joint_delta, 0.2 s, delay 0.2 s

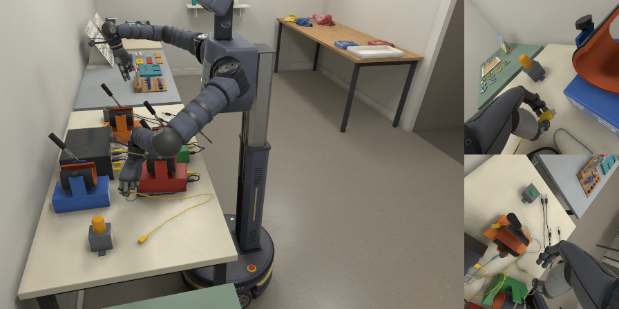R joints 85 70 -76 95 -81 113 -64, 441 -372 1133, -24 63 -74, -14 -77 -62, 28, tips 15 25 124, 24 68 126, 6 68 125, -10 40 66, -22 39 60. L joints 64 35 -102 104 -143 99 -30, 475 203 867, 9 -4 -99, -36 -93 0, 12, tips 15 -33 124, 24 -61 125, 6 -60 125, -10 -43 56, -22 -42 51. Torso joints 799. Base. Camera 395 1354 1711, -24 -82 -52, -96 26 4

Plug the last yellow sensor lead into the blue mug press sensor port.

Rt500499500i500499500m500500500r500500500l500500500 L505473482496472474466488t503472487i497515495m499515492r500499500l500500500 B500500500
